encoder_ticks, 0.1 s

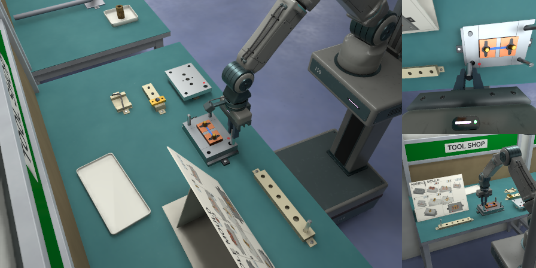R joints -9 43 -2 94 3 43 3, 610 79 103, 0 1 -100, 6 -100 -1, 15. Torso joints 557. Base. Camera 1003 726 943, -26 -61 -75, -91 41 -1
1940,2542,2025,3113,2078,2538,2076,15,557,0,0,2048

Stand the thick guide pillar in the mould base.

1950,2542,2024,3112,2077,2540,2067,0,557,0,0,2048
